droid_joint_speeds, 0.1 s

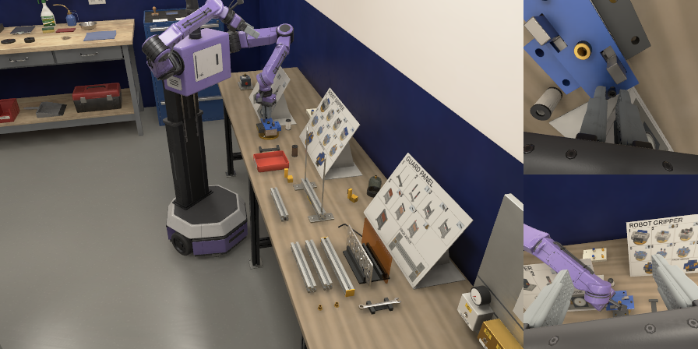R joints 130 39 101 117 86 69 18, 389 48 560, 47 67 -57, 82 -57 0, 94. L joints 102 47 56 127 57 83 -27, 369 169 87, -1 8 -100, -99 -14 0, 15. Torso joints 815. Base. Camera 1741 -1558 1138, -53 65 -54, 78 63 -2

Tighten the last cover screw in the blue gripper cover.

[0.01, 0.00, 0.01, -0.02, 0.01, 0.01, -0.02, 0.00, -0.32, 0.22, 0.32, 0.17, -0.31, 0.12, 2.25, 0.84, -0.008, 0.000, 0.000, 0.00]
